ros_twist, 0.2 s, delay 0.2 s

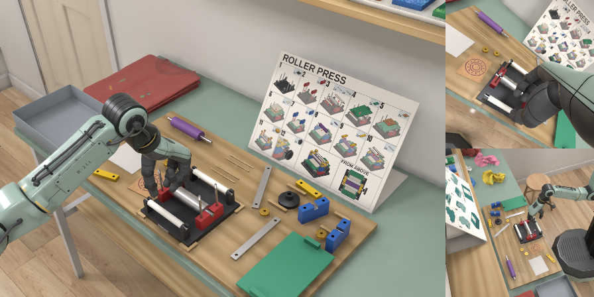R 497 71 156, -20 -5 -98, 95 22 -21, 28, tips 19 33 149, 31 80 150, 8 80 150, -13 48 79. Base. Camera 174 -765 965, 40 67 -62, 84 -54 -4

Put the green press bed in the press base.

twist: {linear: {x: 0.003, y: -0.001, z: 0.017}, angular: {x: 0.00, y: 0.00, z: 0.00}}
gripper: {position: 0.028}
thumb: {thumb_x: 0.000, thumb_y: 0.000, thumb_z: 0.000}
index: {index_x: 0.000, index_y: 0.000, index_z: 0.000}
middle: {middle_x: 0.000, middle_y: 0.000, middle_z: 0.000}
ring: {ring_x: 0.000, ring_y: 0.000, ring_z: 0.000}
cmd_vel: {linear: {x: 0.000, y: 0.000}, angular: {z: 0.00}}
